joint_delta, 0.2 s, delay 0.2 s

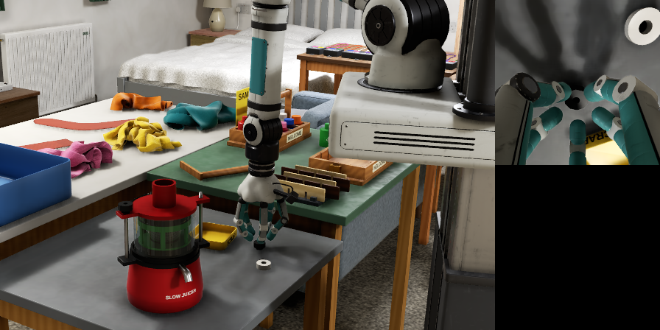R joints 44 63 115 -7 2 -37, 341 -270 38, 0 -1 -100, 100 1 0, 33, tips 0 -24 146, 23 -7 146, 14 20 146, -14 20 147, -24 -7 146. Torso joints 839. Base. Camera 100 1291 712, 16 -94 -31, -98 -18 3

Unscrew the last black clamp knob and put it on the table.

R447372584580544665502t500499500i501499500m500500500r500500500l500500500 B500500500
